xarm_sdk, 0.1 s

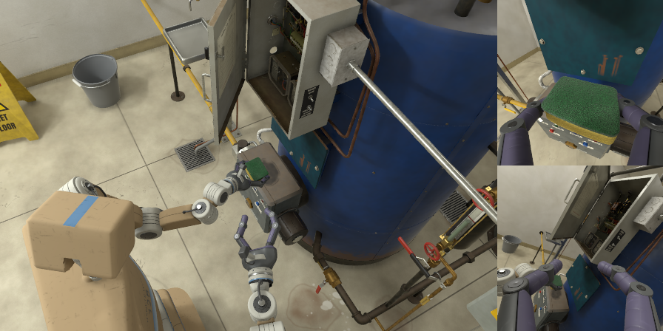R 440 -42 523, 42 91 0, 78 -37 50, 50, tips 0 -33 146, 0 33 146. L 633 280 177, 85 32 -41, 35 -94 0, 81, tips 0 52 146, 0 -45 147. Camera 155 -467 1512, 29 48 -83, 88 -47 3
right.set_servo_cartesian([439.5, -41.5, 523.4, 90.0, -60.0, 154.9])
right.set_gripper_position(335)
right.move_thumb(0.0, -33.2, 145.9)
right.move_index(0.0, 33.1, 146.4)
left.set_servo_cartesian([633.4, 280.5, 176.7, -179.7, -66.0, 20.4])
left.set_gripper_position(545)
left.move_thumb(0.0, 52.4, 145.7)
left.move_index(0.0, -45.1, 146.6)

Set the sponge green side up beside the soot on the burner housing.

right.set_servo_cartesian([439.2, -41.4, 503.0, 89.9, -60.0, 155.1])
right.set_gripper_position(338)
right.move_thumb(0.0, -33.3, 145.9)
right.move_index(0.0, 33.2, 146.3)
left.set_servo_cartesian([633.7, 280.3, 155.2, -179.6, -66.1, 20.4])
left.set_gripper_position(445)
left.move_thumb(0.0, 48.7, 145.8)
left.move_index(0.0, -39.3, 146.6)
